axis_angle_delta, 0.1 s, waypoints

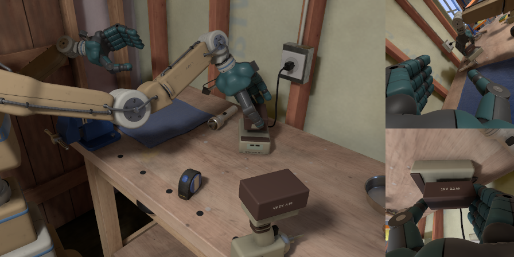R 809 -319 118, 46 -32 -83, 65 76 7, 105, tips 0 -67 181, 43 64 184, 14 64 184, -14 64 184, -43 64 184. L 590 144 233, 63 -77 0, -59 -48 -65, 93, tips 0 61 181, 43 -57 184, 14 -57 184, -14 -57 184, -43 -57 184. Camera 73 -1015 621, 49 71 -50, 82 -57 -1

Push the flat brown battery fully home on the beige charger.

right position: 0.0 0.0 0.1; rotation: -0.11 -0.31 0.95 0.1; gripper: 9.1; thumb: 0.0 2.6 -0.1; index: 0.0 -1.2 0.0; middle: 0.0 -1.3 0.0; ring: 0.0 -1.3 0.0; little: 0.0 -1.2 0.0
left position: 0.1 0.0 0.0; rotation: 0.99 -0.16 -0.06 0.6; gripper: 9.3; index: 0.0 0.0 0.0; middle: 0.0 0.0 0.0; ring: 0.0 0.0 0.0; little: 0.0 0.0 0.0
